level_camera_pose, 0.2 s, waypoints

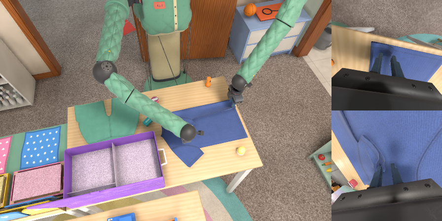R 36 1242 595, -9 90 42, 17 43 -88, 24. L 348 1213 778, 0 100 0, 19 0 -98, 24. Base. Camera 2048, -5 85 52, 100 5 0
R509810399491590542517543412024 L587803445500600500519500402024 B500500500

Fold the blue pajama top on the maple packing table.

R511808395 L587796443
